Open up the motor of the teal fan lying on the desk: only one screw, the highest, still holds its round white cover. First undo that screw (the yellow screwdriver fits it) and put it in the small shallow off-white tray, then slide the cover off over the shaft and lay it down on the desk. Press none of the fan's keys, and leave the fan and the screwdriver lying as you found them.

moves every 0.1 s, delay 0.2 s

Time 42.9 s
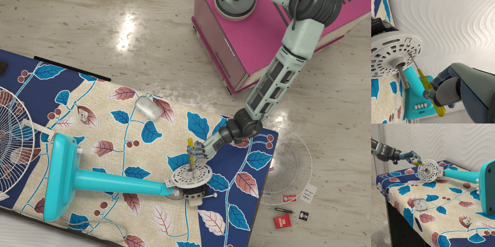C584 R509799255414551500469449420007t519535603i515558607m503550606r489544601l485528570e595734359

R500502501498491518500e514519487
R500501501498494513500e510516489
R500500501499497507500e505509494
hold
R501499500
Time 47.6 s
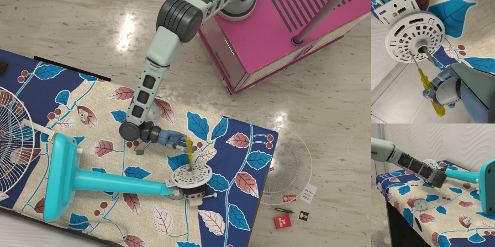C584 R504797257577442473556582486006t520536603i515558608m503550606r489544601l485528570e498750355

hold
hold
R500498499
R500498498
R501499497
R501500496
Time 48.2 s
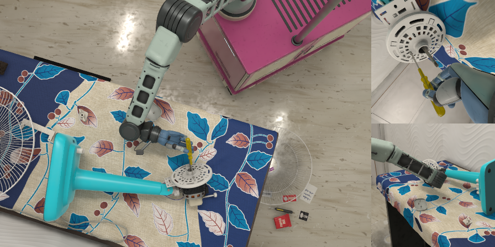C584 R504796256577442473556581486006t520536603i515558608m503550606r489544601l485528570e498750355

R501500496
R501500497
hold
hold
hold
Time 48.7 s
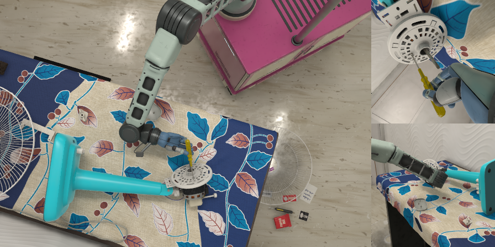C584 R504797255577442473556581486006t520536603i515558608m503550606r489544601l485528570e498752354

hold
R501499499500498505500
R501498498499496509500
R501497497498495513500
R501496497498493516500
R502495498498491520500
R502495498498490523500
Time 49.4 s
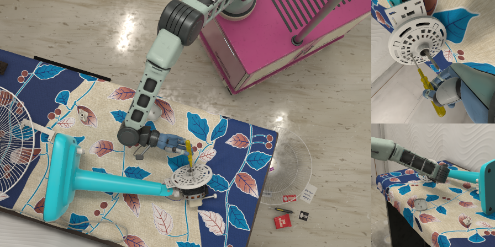C584 R504797254586454479544589488006t520536603i515558608m503550606r489544601l485528570e500752353

R502494497497489524500
R502495497497489523500
R503495498497489523500
R504495498497489524500
R504495498497489524500
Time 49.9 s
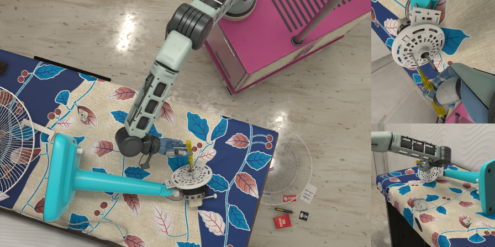C584 R505796254600493498507599488006t520536603i515558608m503550606r489544601l485528570e507750349

R504495499497489524500
R504495499497489524500
R505495499497489524500
R505495499497489524500
R505496499497490523500
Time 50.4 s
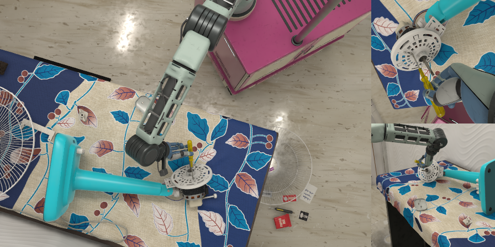C584 R506796254592536517467592480006t520536603i515558608m503550606r489544601l485528570e518746347

R505497500498492519500
R504498500498494513500e519492500
R502498500499496507500
Ri501488498
hold
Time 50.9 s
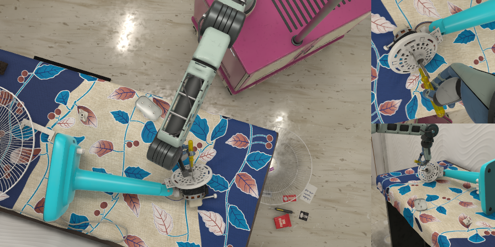C584 R508796254572564527443576469006t520536603i515559608m503550606r489544601l485528570e530740347

hold
R501498503
R500498506499501499500
R498499507498501491500
R495502507497503482500
R494504506499508475500
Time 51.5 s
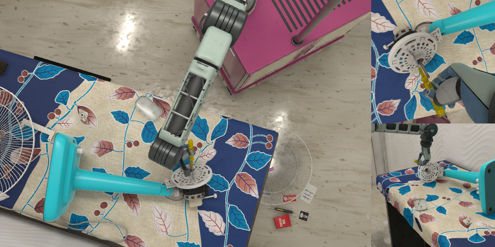C584 R508795254571565527443576469006t520536603i514559608m503551606r489544601l485528570e531739348

R496502505501513470500
R497502504503515468500
R498503504504515467500
R499504503504515467500
R500504504503515467500
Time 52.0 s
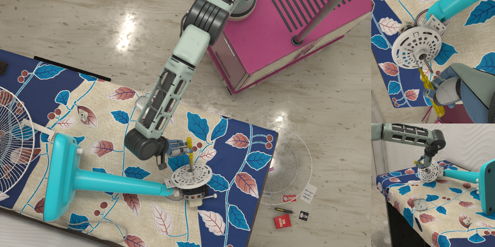C584 R506796257594531515473593474006t520537603i514559608m503551606r489544601l485528570e516743350

R500505504503515467500
R501504503503514468500
R501504503503513472500
R502503502503511478500e490503505
R502502501502507484500e495502502
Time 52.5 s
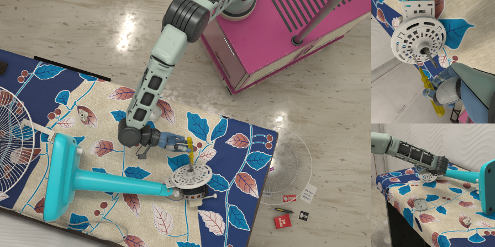C584 R506796257592465486533593482006t520537603i514559608m503551606r489544601l485528570e503748355

R502501501501504490500
R501500501501502495500
hold
hold
R498496497498496510500
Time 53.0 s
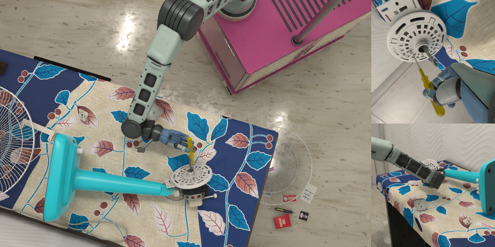C584 R505797257577442473554582480006t520537603i514559608m503551606r489544601l485528570e499749356

R497493495497492518500
R498494496498494514500
hold
hold
hold
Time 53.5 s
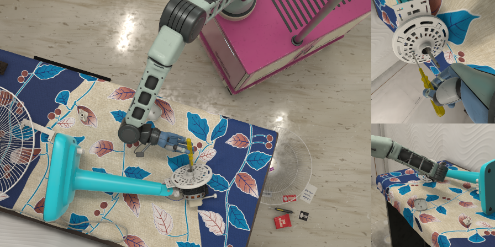C584 R505796256587454480542589481006t520537603i514559608m503551606r489544601l485528570e501749355

R501498501
hold
R501498501
R501498501
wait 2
R501500501
R501501501
R501501499
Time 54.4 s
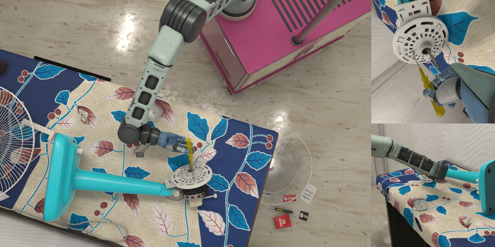C584 R505796256588456480541589481006t520537603i514559608m503551606r489544601l485528570e501749355

R501501497
R501501497
R501500497
hold
hold
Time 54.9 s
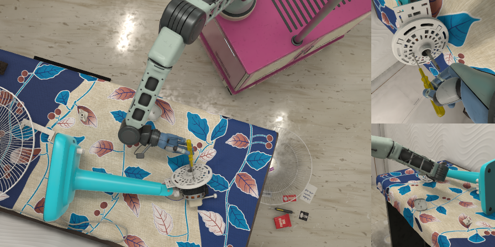C584 R505797255588456481541589481006t520537603i514559608m503551606r489544601l485528570e501750354

hold
R501499499500498505500
R501498499499495509500
R501497498499494513500
R501497498498493516500
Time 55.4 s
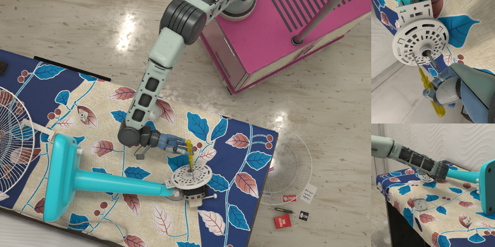C584 R505797255590460483537591482006t520537603i514559608m503551606r489544601l485528570e501750353

R501496498498491519500
R502495498498490522500
R502495498497490523500
R503495498497490523500
R503495498497489523500
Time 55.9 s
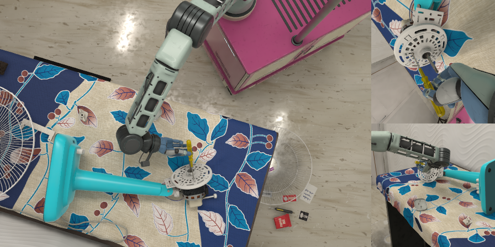C584 R506796254600492498507598481006t520537603i514559608m503551606r489544601l485528570e507749351

R504495498497489523500
R503496498498490523500
R504495498498489523500
R504496499497489523500
R505496499497490523500
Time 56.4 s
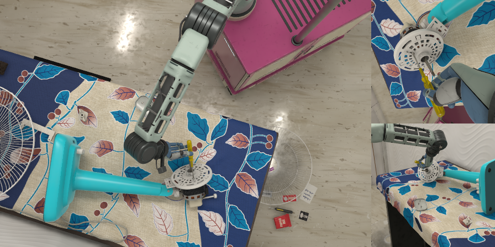C584 R506796254593533516471592474006t520537603i514559608m503551606r489544601l485528570e517745348

R505496499497490523500
R504497499497490522500
R505497500498491518500
R504499500499494513500
R502499500499497508500
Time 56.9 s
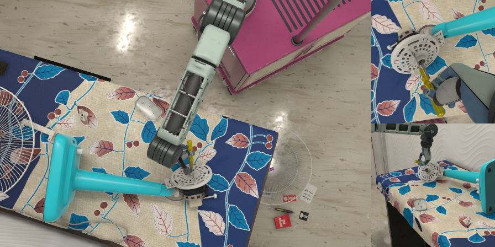C584 R507796254570565528445575462006t520537603i514559608m503551606r489544601l485528570e530739349

hold
R501499500
hold
R501499500500499501500
R501500500499498504500
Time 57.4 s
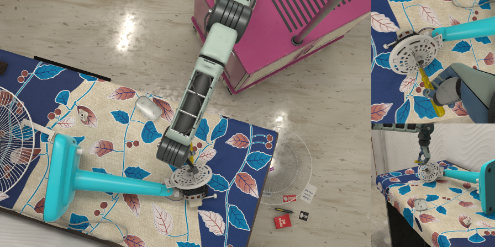C584 R508796254560574530439567459006t520537603i514559608m503551606r489544601l485528570e534737350

R502500500499496509500
R504498500498494513500
R505498499498492516500e524491504
R505499500498490520500
R506499500497489524500
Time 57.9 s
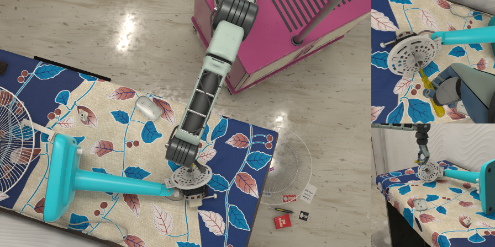C584 R508796254550581532434559454006t520537603i514559608m503551606r489544601l485528570e538735351

R506499500497489525500
R506500500497488525500
R506500501497488525500
R506501501497489525500
R506501501497488525500
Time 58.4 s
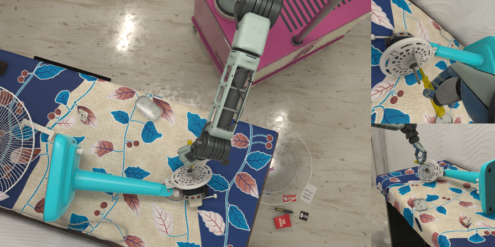C584 R509797254501594533426523436006t520537603i514559608m503551606r489544601l485528570e554729356

R505502501497488525500
R505502501497488525500
R505502501497488524500
R505503502497488525500
R504504502497489525500
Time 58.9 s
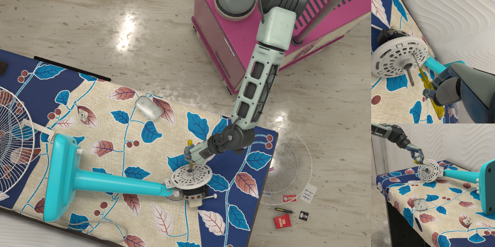C584 R509797254453585522439487422006t520537603i514559608m503551606r489544601l485528570e570725361

R504504502497489524500
R503504503498488524500
R502504503498489525500
R501504503497489525500
R500503503497489525500
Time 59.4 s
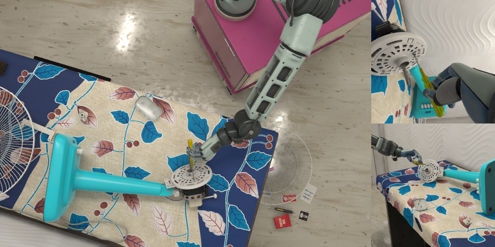C584 R509798255420559506466462414006t520537603i514559608m503551606r489544601l485528570e593731361

R500503503498489524500
R500502502498491519500
R500501501498494513500
R500500501499497507500
hold
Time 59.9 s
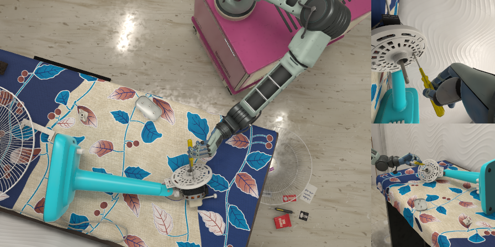C584 R509799255403518485504450414006t520537603i514559608m503551606r489544601l485528570e607743355

hold
hold
R500497505
R499496508
R499496507
hold
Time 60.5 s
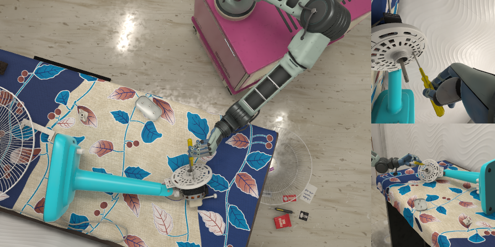C584 R508799256402514483507450414006t520537603i514559608m503551606r489544601l485528570e607744354

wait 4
R500499501
hold
hold
R499496506
R498493511500501498500e500492509
R498490516501504490500e497482519
R499487518502508482500
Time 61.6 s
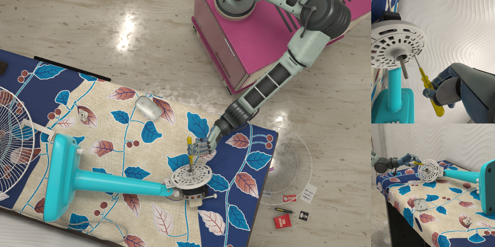C584 R508798257402514483507450414006t520537603i514559608m503551606r489544601l485528570e607743355

R498484520503511476500
R498485519504510473500
R493486519504508471500
R488489515504502472500
R478496508505491476500
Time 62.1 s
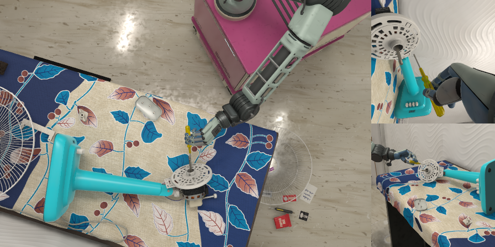C584 R506793268412547499478457412006t520537603i514559608m503551606r489544601l485528570e601729370

R469503501504481481500
R464508497503476484500
R462510496503473485500
R463511495503473485500
R462511495503473485500
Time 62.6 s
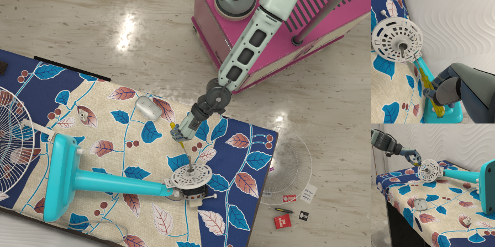C584 R496793270437577494479475406006t520537603i514559608m503551606r489544601l485528570e576716379

R461511495503473485500
R460512495503473485500
R461513494503473485500
R460514494503473485500
R460516492503473485500
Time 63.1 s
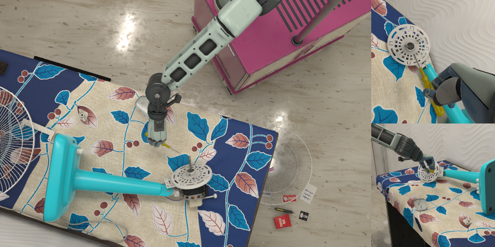C584 R474800265472592473527480406006t520537603i514559608m503551606r489544601l485528570e553723364

R463520489504475486500
R473525485503482490500
R483528481502488493500
R492528478501494496500
R498528477
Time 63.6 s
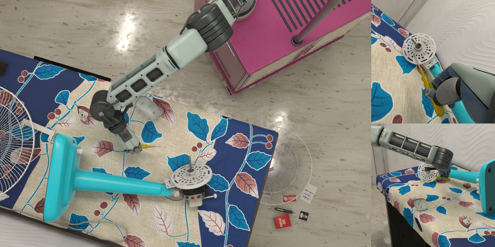C584 R456809258507596474561475425006t520537603i514559608m503551606r489544601l485528570e519747345

R502526478
R502524479501500500500
R501518483503500500500
R501513487505500501500
R501509492506500501500
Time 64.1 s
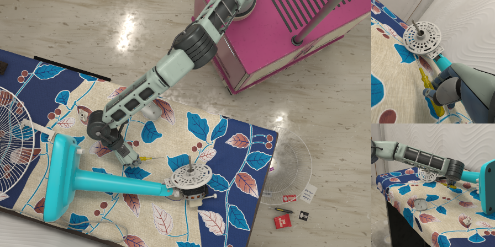C584 R454823247512596476564474428006t520537603i514559608m503551606r489544601l485528570e510764337

R501508496506500501500
R500507499505500500500
R501507499504500500500
R500504500503500500500
hold
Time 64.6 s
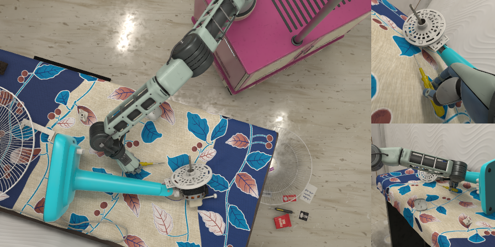C584 R455830242512598486564482426006t520537603i514559608m503551606r489544601l485528570e508772333

hold
R501498501
hold
Rt497512494i501493499m501494497
Rt500499500i500499500m500499500r500499500
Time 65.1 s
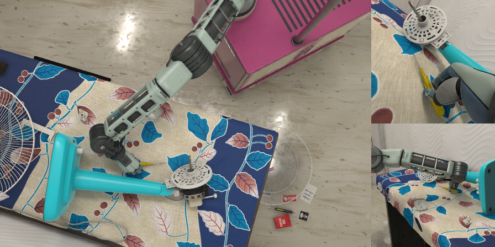C584 R455832242512599489564484425006t520537603i514559608m503551606r489544601l485528570e508774333

Rt500498500i500501500m500501500r500502500l499501501
Rt499498500i499503500m500503500r500503500l499502501
Rt499498499i499504499m500504499r500505500l499503502
Rt497491500i500505498m500507499r500509501l498508509
Rt495483502i501506498m500512499r500512501l496521517
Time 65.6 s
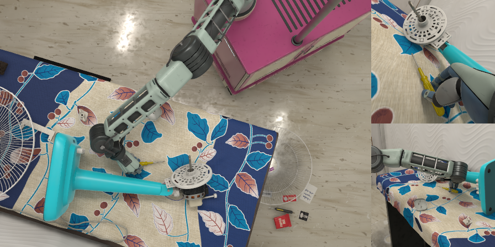C584 R455832242512599489564484425011t521534603i514562608m503553607r489546601l484530571e508774333

Rt494485502i502502499m501508500r500511501l495524517
Rt495490501i503499499m501503499r500509500l497519511
Ri503496499r500506500l497515504
Rt498498500m500499500l498509501
Rl498507500
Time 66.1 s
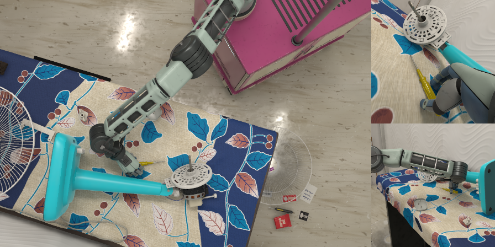C584 R455832242512599489564484425034t515518604i516565606m504563605r489560602l479555591e508774333

hold
Rt499500500
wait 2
R500491501497500500500
R500483504495500500500
R500479511491500500500
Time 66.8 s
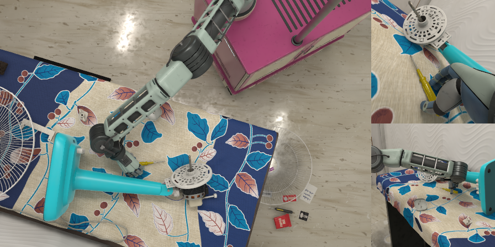C584 R455832242512599488564483425034t513516604i517563605m503563605r489563602l477564591e508774333

R500478517489500500500
R500473522493501499500
R500470525
R499469526499500500500
R499470524
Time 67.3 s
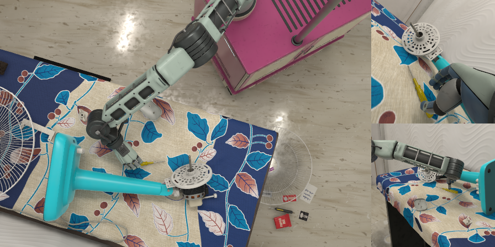C584 R454819249513596475564473428034t513516604i517563605m503563605r489563602l477564591e510761339

R500476519
R500483513
R500491507
hold
hold
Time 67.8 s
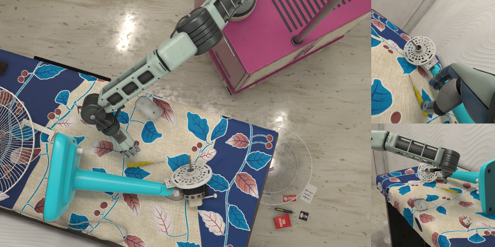C584 R454807259512596474564473428034t513516604i517563605m503563605r489563602l477564591e513750345

R501499501
hold
Rt500497501i500503501m500496498r500499500
Rt500489502i498512502m500485489r500490496l501495500
Rt500480500i496521500m501475473r501474479l504479492
Rt500478498i496522498m502480465r502472462l506470477
Rt500483497m501489470r501483464l504474465
Rm501497486r501496475l502489469
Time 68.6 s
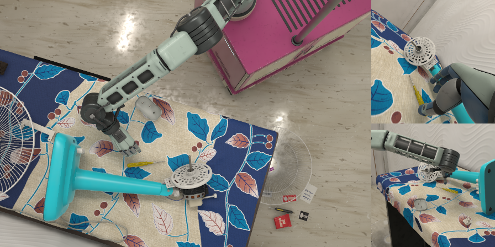C584 R454807259512596475564473428042t512506606i516575607m504547594r491551596l478557590e513749346

Rm500499494l500499481
Rm500500497l500501494
Rr500500498l501500498
R502498501500499501500t500506501i499494501l500500498
R512496499494493504500t500511499i499487496
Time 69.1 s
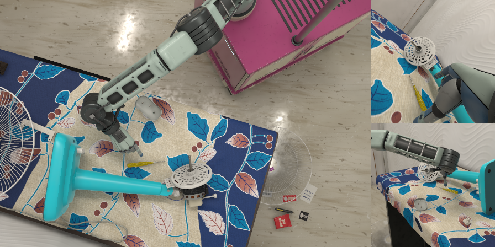C584 R454807259512596475564473428060t512490603i513589604m505536565r492534557l482532552e513749346

R524493496488486508500t500515494i499485490
R532492494484482511500t500514487i500487486
R535491494481480513500t501510488i501491490
R536491494481479514500t501510492i502490496
R535491494481479513500t501509497i502490500
